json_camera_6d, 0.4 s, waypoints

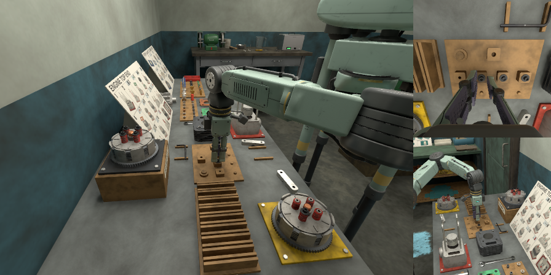R 36 55 652, -2 86 51, -10 -51 85, 20. Base. Camera 431, 1 -86 -51
{"arm": {"position": [0.036, 0.055, 0.652], "rotation": [-0.995, 0.035, -0.091, -0.097, -0.510, 0.855], "gripper": 0.020}, "base": [0.000, 0.000, 0.000]}

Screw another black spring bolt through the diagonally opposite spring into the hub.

{"arm": {"position": [0.036, 0.062, 0.657], "rotation": [-0.995, 0.034, -0.092, -0.096, -0.510, 0.855], "gripper": 0.020}, "base": [0.000, 0.000, 0.000]}
